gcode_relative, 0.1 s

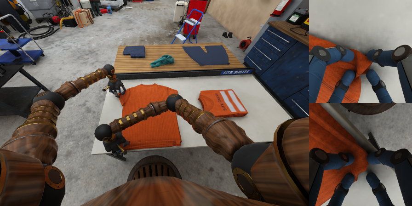R 303 230 20, 0 0 -100, 0 100 0, 40, tips 0 -30 179, 30 0 179, 0 30 179, -30 0 179. L 795 286 21, 0 0 -100, 0 100 0, 40, tips 0 30 179, 30 0 179, 0 -29 179, -29 0 179. Base. Head -5 55. Camera 109 -3 805, 57 -5 -82, -9 -100 0

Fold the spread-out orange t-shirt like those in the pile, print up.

T1 G91 G1 X0.0 Y0.0 Z0.0 A0.0 B0.0 C0.0 S34.0
T1 M100 (thumb) 0.0 2.6 0.0
T1 M100 (index) -2.3 0.0 0.1
T1 M100 (middle) -0.1 -2.5 0.0
T1 M100 (ring) 2.4 0.1 0.0
T2 G91 G1 X0.0 Y0.0 Z0.0 A0.0 B0.0 C0.0 S35.1
T2 M100 (thumb) 0.0 -2.4 0.0
T2 M100 (index) -2.0 0.0 -0.1
T2 M100 (middle) -0.2 2.3 -0.1
T2 M100 (ring) 2.6 0.0 0.0
